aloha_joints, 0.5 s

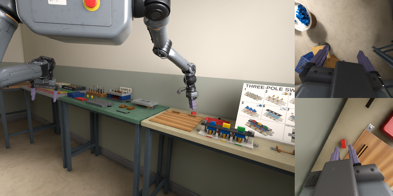R joints 71 7 107 50 55 0 -65, 509 -590 50, 2 -22 -98, -99 -12 0, 30. L joints -23 15 3 129 14 -101 13, 314 357 116, 10 20 -97, 38 -91 -15, 94. Torso joints 547. Base. Camera -573 -210 334, 98 -4 -21, -3 -100 5
[-0.408, 0.258, 0.049, 2.250, 0.240, -1.755, 0.219, 1.00, 1.231, 0.117, 1.864, 0.876, 0.967, -0.007, -1.131, 0.32, 0.547, 0.000, 0.000, 0.000]

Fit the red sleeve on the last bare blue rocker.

[-0.408, 0.258, 0.049, 2.250, 0.240, -1.755, 0.219, 1.00, 1.220, 0.142, 1.873, 0.830, 0.960, 0.006, -1.118, 0.32, 0.547, 0.000, 0.000, 0.000]
